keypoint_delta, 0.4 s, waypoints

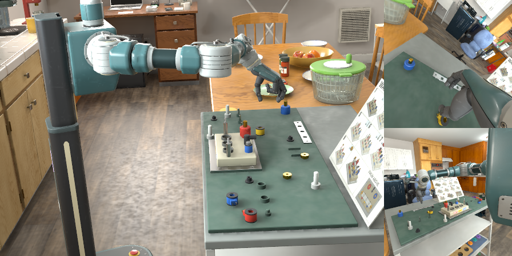R 250 621 1852, -1 100 -1, 99 1 -12, 49, tips 15 15 124, 24 78 125, 7 79 125, -10 40 66, -21 40 59. Base. Camera 1548, -2 36 93, 100 5 0

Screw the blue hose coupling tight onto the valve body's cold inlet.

R561503604503501466502500537t500500500i500500500m500500500r500500500l500500500 B500500500
